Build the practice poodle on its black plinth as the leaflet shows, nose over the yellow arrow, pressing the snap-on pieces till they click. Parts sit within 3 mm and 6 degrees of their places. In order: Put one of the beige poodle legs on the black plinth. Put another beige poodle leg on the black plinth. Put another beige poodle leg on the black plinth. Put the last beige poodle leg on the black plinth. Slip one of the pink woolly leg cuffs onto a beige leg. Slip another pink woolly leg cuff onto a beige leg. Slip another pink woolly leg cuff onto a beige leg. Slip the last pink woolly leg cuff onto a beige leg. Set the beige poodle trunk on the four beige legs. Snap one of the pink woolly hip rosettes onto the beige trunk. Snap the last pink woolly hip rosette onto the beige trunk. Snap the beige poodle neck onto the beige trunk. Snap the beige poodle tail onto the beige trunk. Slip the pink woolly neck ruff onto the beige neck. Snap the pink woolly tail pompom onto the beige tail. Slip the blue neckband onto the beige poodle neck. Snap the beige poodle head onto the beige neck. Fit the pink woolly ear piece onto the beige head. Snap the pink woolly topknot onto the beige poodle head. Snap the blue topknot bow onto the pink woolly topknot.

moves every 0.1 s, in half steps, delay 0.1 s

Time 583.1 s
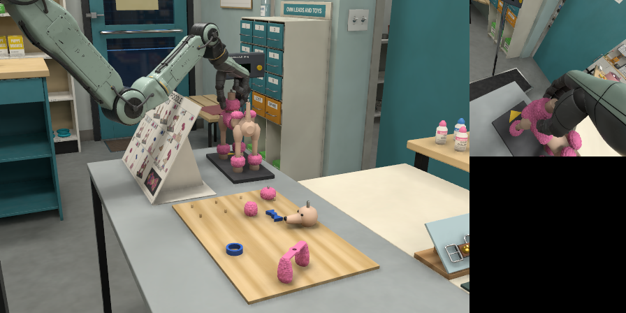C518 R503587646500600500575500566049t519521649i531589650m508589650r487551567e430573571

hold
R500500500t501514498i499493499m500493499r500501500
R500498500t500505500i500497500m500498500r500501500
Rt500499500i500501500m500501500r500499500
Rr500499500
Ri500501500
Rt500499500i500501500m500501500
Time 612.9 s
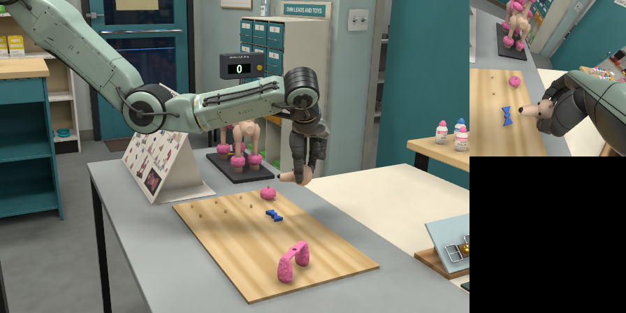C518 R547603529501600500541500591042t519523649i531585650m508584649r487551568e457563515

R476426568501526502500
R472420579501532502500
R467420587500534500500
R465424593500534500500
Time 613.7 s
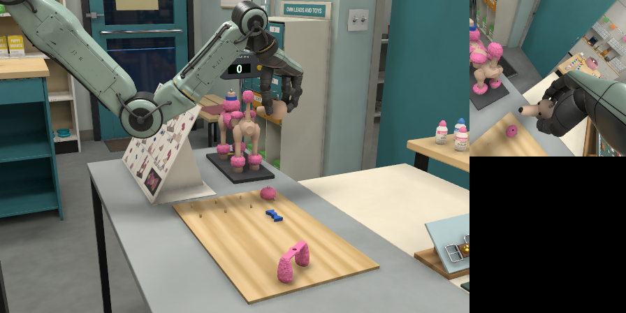C518 R534570565500600500579500561042t519523649i531585650m508584649r486551567e450570536

R459454609500536500500
R458462611498536501500
R457472614498536501500
R456480616500536500500
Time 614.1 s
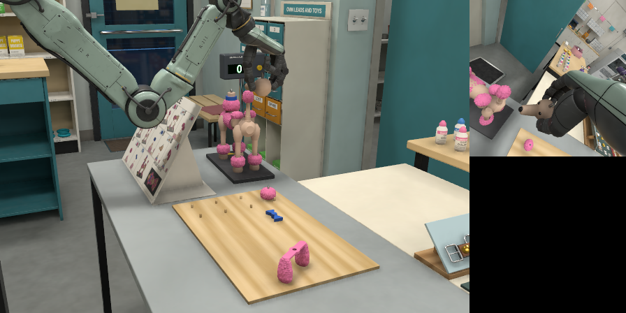C518 R525560589500600500594500535042t520523648i531585650m508584649r486551567e447568554

R456488616500534500500
R456496616500532500500
R456506616500530500500
R456514616500528500500
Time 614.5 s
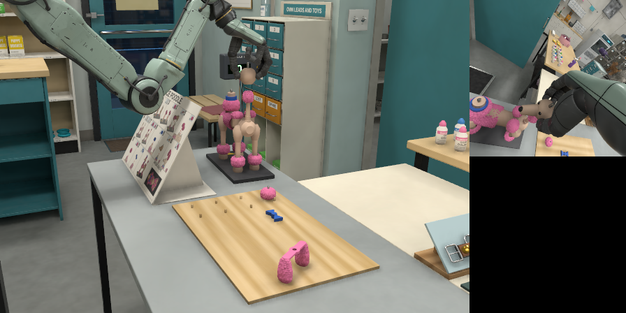C518 R515557615500600500600500509042t520523648i531585650m508584649r486551567e441564573

R459520609500524500500
R462524596500520500500
R470524575502516499500
R482524548502510499500
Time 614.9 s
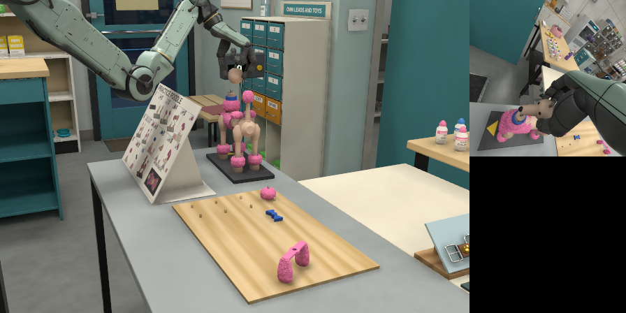C518 R506561639499600499599501489042t521523648i531585650m508584649r486551567e434559588

R491518524
R497508508500502500500
hold
hold
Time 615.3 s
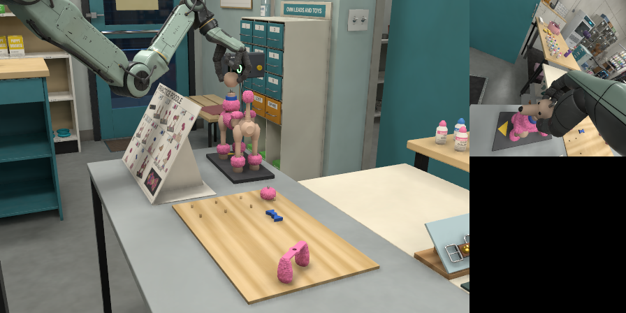C518 R503565646500600499599500484042t521523648i531585650m508584649r486551567e431558591

hold
R499502498504498498500
R500502496506498499500
R499502494504498500500
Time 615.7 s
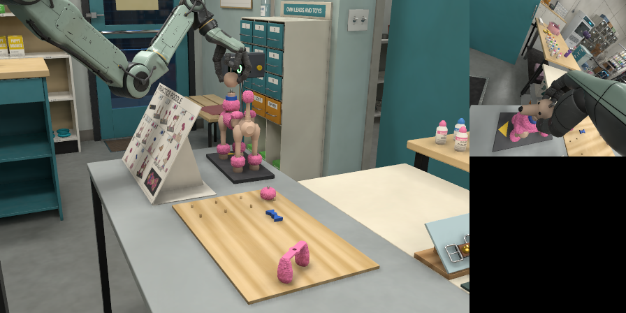C518 R503566646500600501599500484042t521523648i531585650m508584649r486551567e431558590

R498504496504498498500
R499510498t501518497i498488497
R499512498
R500512500503500501500
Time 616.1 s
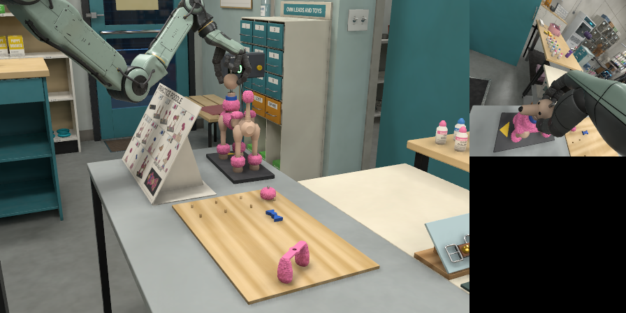C518 R503567645501600503599500485042t520523648i531585650m508584649r486551567e430561589

R500512500
hold
hold
R500506500
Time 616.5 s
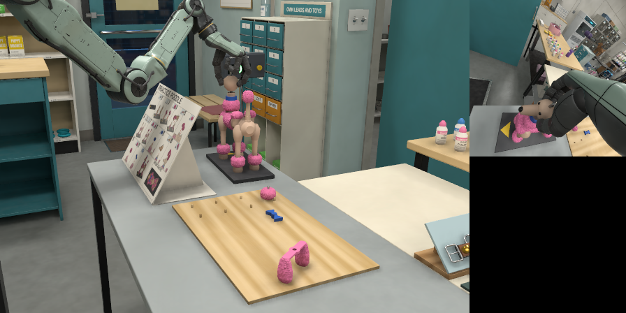C518 R503568645501600505599500485042t520523648i531584650m508584649r486551567e430562588

hold
Rt501522495i498487497m500492498
R500512500498500501500t502530493i498483496m500489497
R500516500t502531492
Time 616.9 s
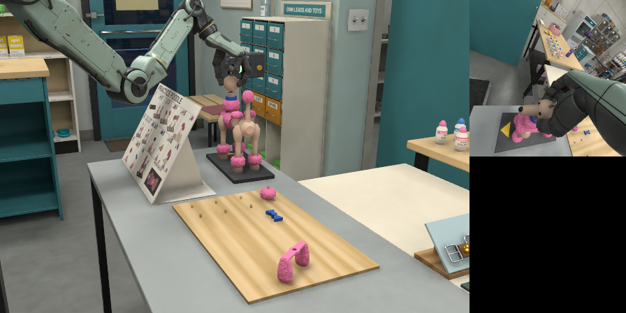C518 R503568645501600505599500485042t520523648i531584650m508584649r486551567e430562588

R500520500t502532492i498482495m499487496
R500522500
R500526500
R500528500
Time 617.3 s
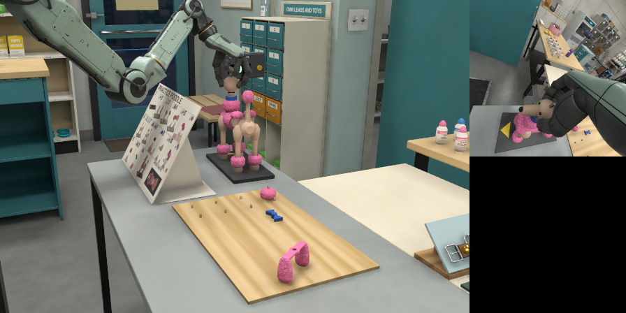C518 R503569645501600505599499485041t519523648i531584650m508583649r486551567e429562587

R500524500
hold
R500508500
R500498500
R500498500
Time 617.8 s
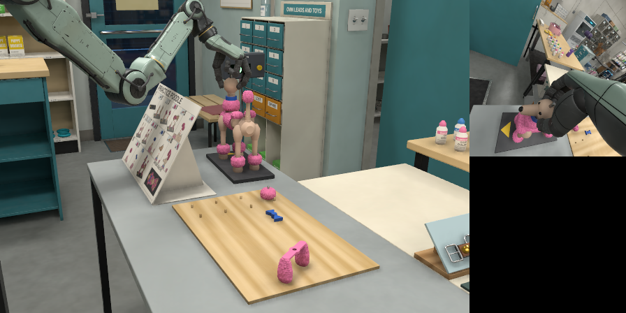C518 R503570645501600505599500485041t519523648i531584650m508583649r486551567e429562587

R497498499
Rt502525495i498486497m500490497
Rt502523495i499487497m500491497
Rt502522496i499488498
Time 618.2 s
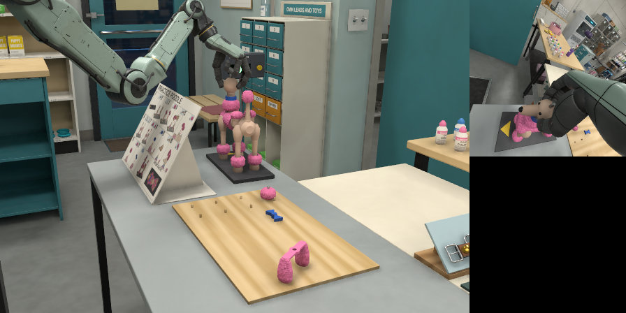C518 R503570645501600504599500485041t519523648i531584650m508583649r486551567e429562587

R500498500t501510499i499494499m500496499
Rt499500500i499500500m500499500
R500496500t500499500m500501500
Ri500501500
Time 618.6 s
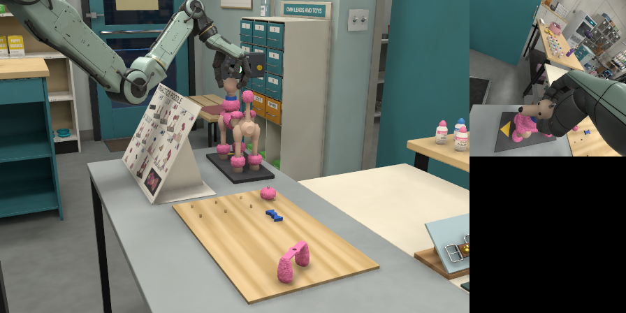C518 R503570645501600504599500485044t519521649i531585650m508584650r486551567e429562587

Rm500501500
Rt500499500i500501500m500501500
R499498498t500496499i500506499m500506499r500499501
R499496498t500498499i500504499m500504499r500499504
R499482498t500497500i500506499m500506500r500498506
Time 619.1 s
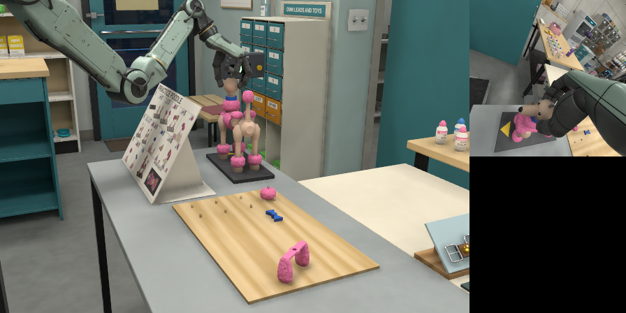C518 R503570645501600504599500485048t519520649i531588650m508587649r486551567e430562587

R500464500t500496501i500507500m500507501r501498507
R500448500t500493501i500509501m500510501r501499506
R502444495t500491500i500510500m500511500r501499506
R507468477500496500500t500490500i500510500m500511500
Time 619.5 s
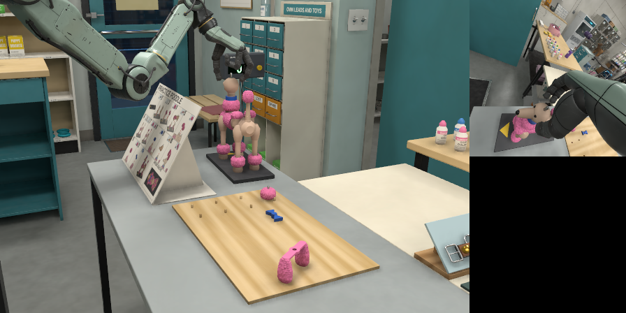C518 R503562645501600504599500485063t519514649i531597650m508596650r487549575e431559590

R515496456500494500500t501489500i500511500m500511500r500500503
R527518429498492501500t501488500i500511500m500511500
R535524407500488500500t500488500i500511500m500511500
R537530393500484500500t500491500i500509500m500510500
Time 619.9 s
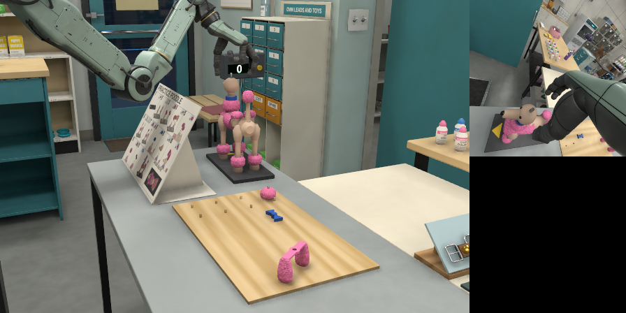C518 R507560636501600504599500490089t520501649i531610650m508610650r487549579e434561585

R537532387498482501500t500496500m500506500
R535532388498482501500
R535532388500482500500
R534532386500480500500
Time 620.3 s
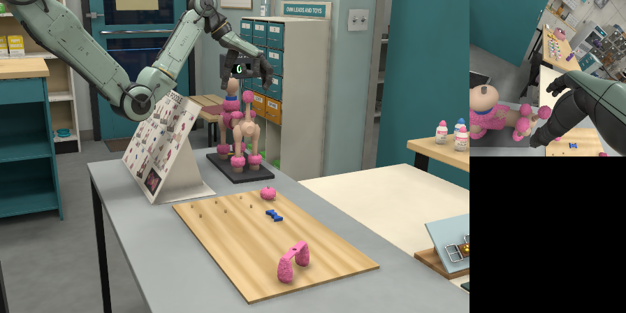C518 R515567611500600503600500503107t519493649i531619650m508619650r487549580e436570568

R533532384498480501500
R531532385498480501500
R529532386500478500500
R527532385500476500500
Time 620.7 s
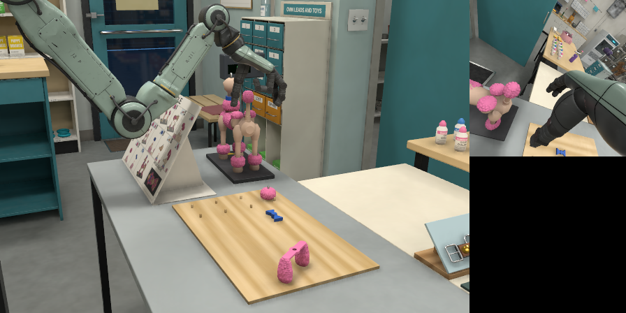C518 R522574586499600503598500519107t520493649i531619650m508619650r487549580e437577550

R524532384499476498500
R524532384499478498500
R522532384498478501500
R522532384498476501500
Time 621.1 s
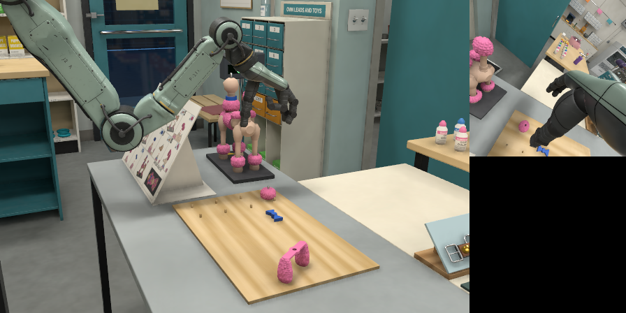C518 R527581560499600503593500537107t520493649i531619650m508619650r487549580e437579535

R520532383500476500500
R517532382499478498500
R515532383497478499500
R513532382498478501500
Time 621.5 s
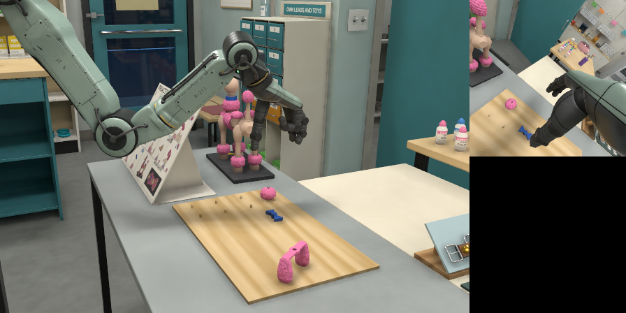C518 R532588534499600502584500554107t520493649i531619650m508619650r487549580e438578521

R511532383500478500500
R511532383499478498500
R508530382497480499500
R504530382497482499500
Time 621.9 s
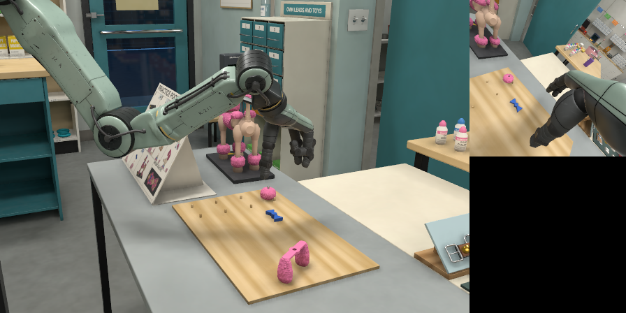C518 R534596508499600502573500568107t520493649i531619650m508619650r487549580e442574508

R503532385499482498500
R503532391499484498500
R502534398497484499500
R502540411498486501500
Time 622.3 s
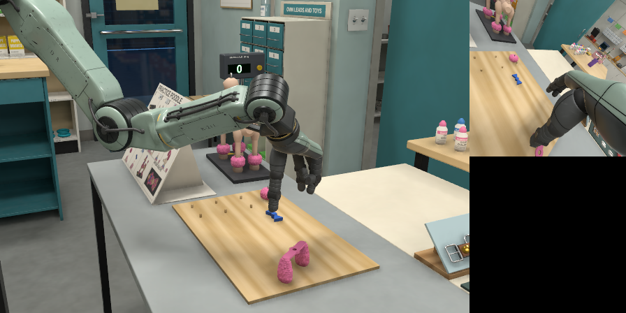C518 R535603482500600501563499578107t520493649i531619650m508619650r487549580e447565494

R502544427498490501500
R500542447497494499500
R499538470497496499500
R500528489497496499500
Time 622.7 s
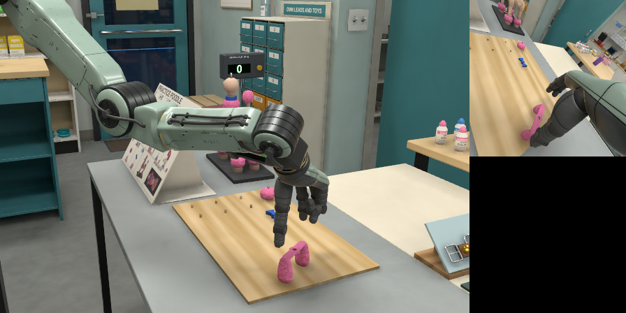C518 R535612465499600501556499583107t520493649i531619650m508619650r487549580e451555484

hold
hold
R500500500
hold
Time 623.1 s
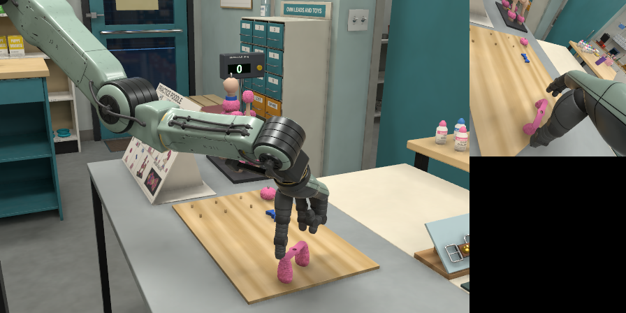C518 R535616464499600500554500584107t520493649i531619650m508619650r487549580e452553483

hold
R501514502500504500500
R501530502499506498500
R501538502
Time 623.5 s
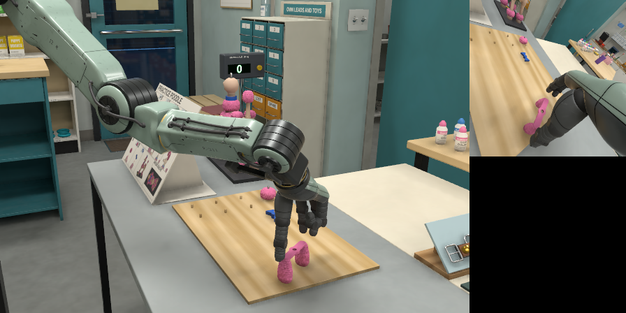C518 R535618464499600500556500583107t520493649i531619650m508619650r487549580e452553483

R500540500
R500536500
R500530500
R500516500
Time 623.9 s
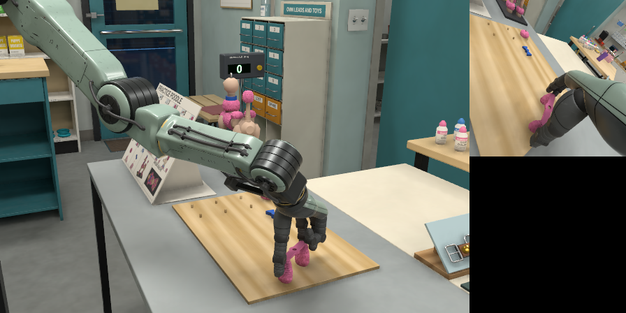C518 R536627464500600500557500582107t520493649i531619650m508619650r487549580e452553483

hold
hold
Rt500501500i500499500m500498500
Rt500504500i500496500m500495500
Rm500495500
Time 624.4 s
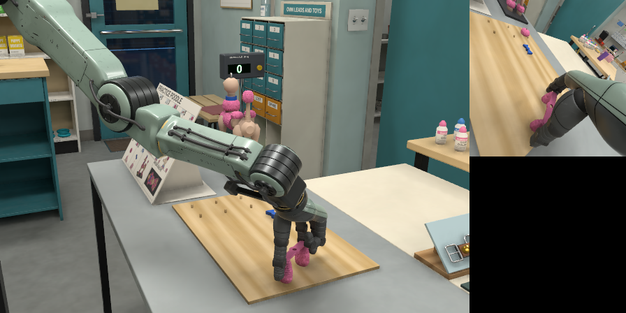C518 R536628464500600500557500582105t520494649i531618650m508618650r487549580e453552482

Rt500504500i500496500m500495500
Rt500504500i500496500m500495500
Ri500496500m500495500
Rt500503500i500496500m500495500
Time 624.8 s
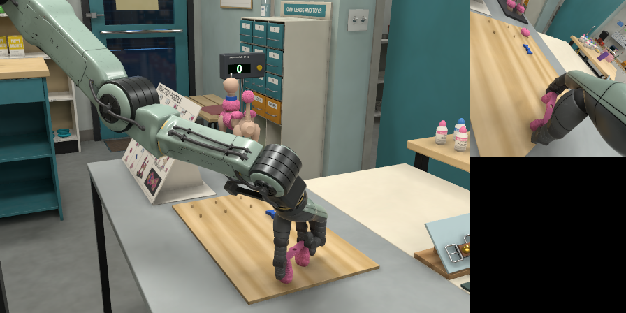C518 R536628464500600500557500582093t520499649i531613650m508611650r487549580e453552482

Rt500503500i500496500m500495500
Rt499500500i500496500m500499500
Rt500499500i500496500m500501500
Rt500503500i499500500m500498500
Rt501510501i499499500m500496500r500500497
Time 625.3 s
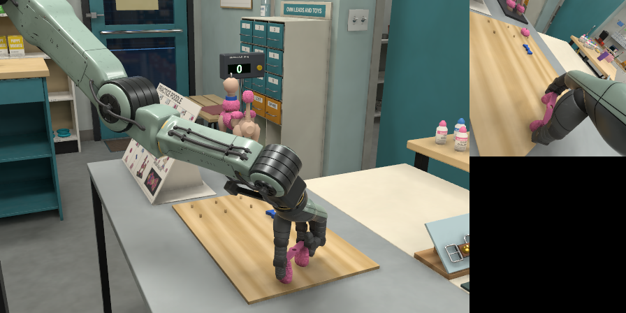C518 R536628464500600500557500582090t519499649i531608650m508609650r487549580e453552482

Rt501515501i499496501m500493500r500500496
hold
R500496500i500493500m500493499r500500497
R501482502r500500497
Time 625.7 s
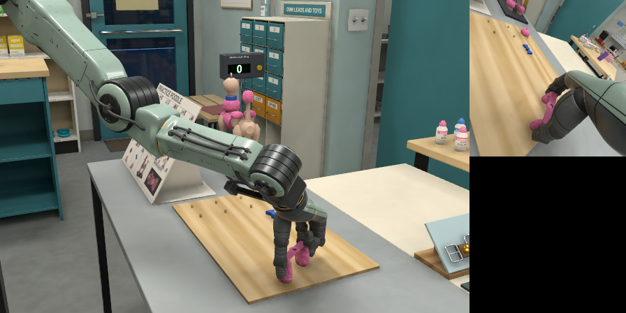C518 R536628464500600500557500582087t520502649i530609650m508608650r487549576e453552482

R500464504t500512500i500494500r500500497
R499450518500502500500r500500497
R498442534500504500500r500501497
R497440547501506502500
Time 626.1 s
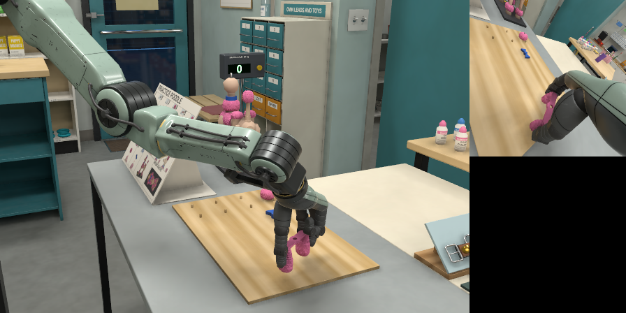C518 R536621465501600500557500582087t520502649i531609650m508608650r487549573e451556485

R500442564501506502500r500501497
R500446577501506502500
R498450593503506501500
R499450608503508501500r499501498
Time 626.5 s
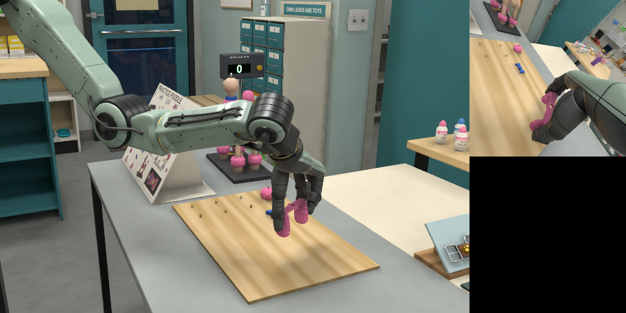C518 R535608478500600499561500579087t520502649i531609650m508608650r487550569e447565493

R496454618501510502500
R497458620500510500500
R495460621502510499500
R493458620503510501500
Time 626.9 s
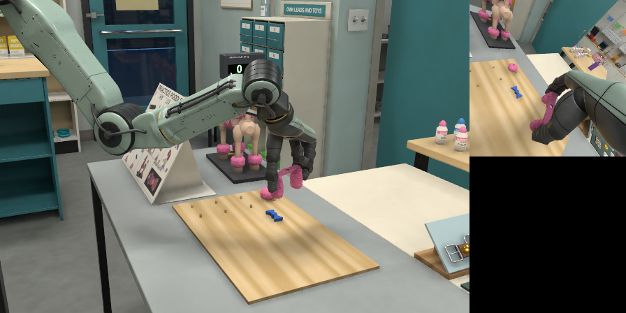C518 R535597503501600499567500575087t520502649i531609650m508608650r486551567e444572506

R492460618501512502500
R490460619501512502500
R486460620503510501500
R486458619502510499500
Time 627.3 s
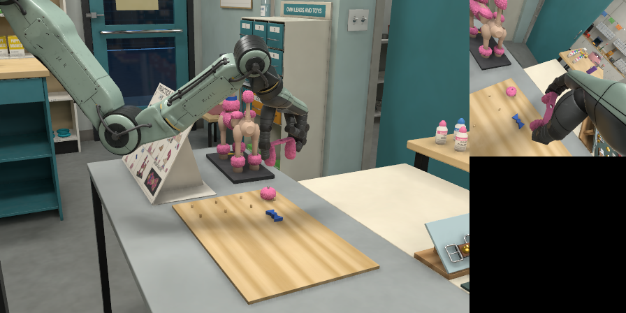C518 R533588530500600499573501568087t520502649i531609650m508608650r486551567e442575518

R484458615502512499500
R480458617500512500500
R479458617500512500500
R477458618503512501500
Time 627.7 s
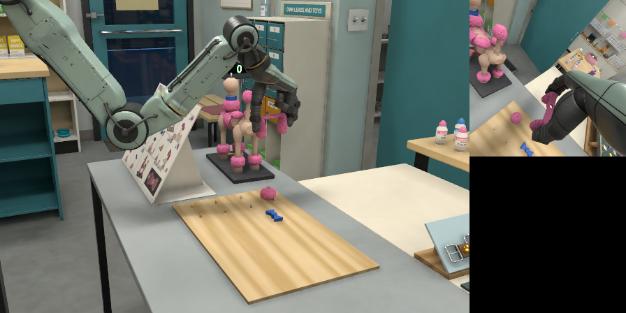C518 R530579556500600499579500561087t520502649i531609650m508608650r486551567e442576531

R475458615503510501500
R472458614500510500500
R471460614500512500500
R469458615502512499500
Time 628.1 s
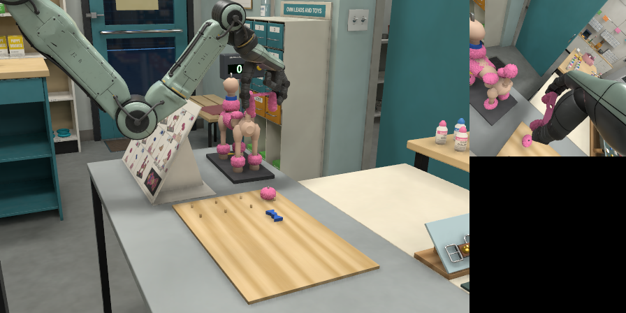C518 R524569582500600500584500554087t520502649i531609650m508608650r486551567e444573545

R466458614502510499500
R463460613500510500500
R461462612500510500500
R461462612500508500500
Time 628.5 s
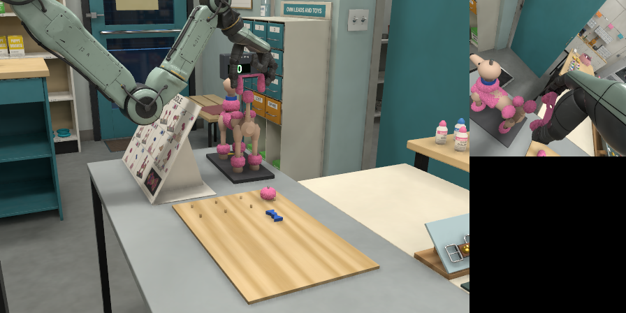C518 R517560608500600500589500546087t520502649i531609650m508608650r486551567e443568562

R460472615500508500500
R458482616502508499500
R463506602502506499500
R470532584500506500500
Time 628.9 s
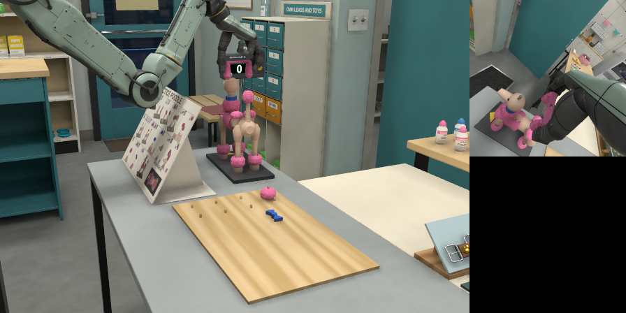C518 R508554633500600500592500539087t520502649i531609650m508608650r486551567e440561579

R481544555
R493542523502502499500
R497530503
R499512498
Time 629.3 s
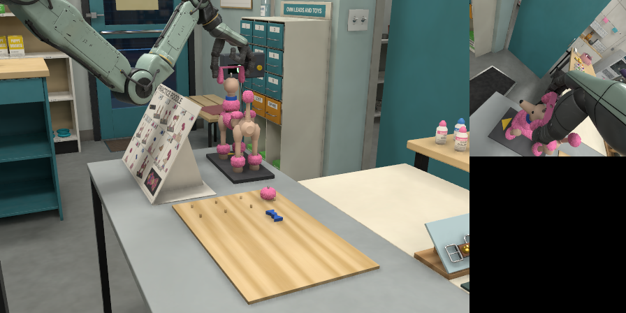C518 R503562646500600499593500536087t520502649i531609650m508608650r486551567e434562584

hold
hold
R502506499500502500500
R503512497
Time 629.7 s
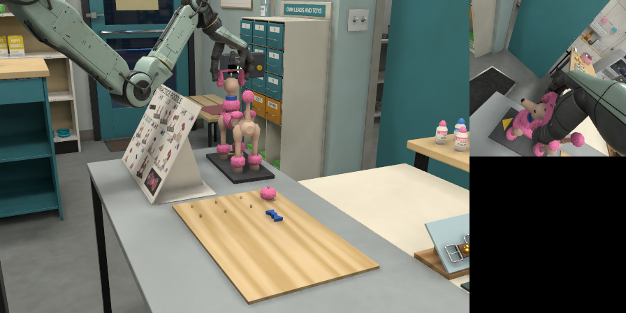C518 R503564646500600500593500536087t520502649i531609650m508608650r486551567e433563583

R501514497
R502514499
R500514500
R500514500
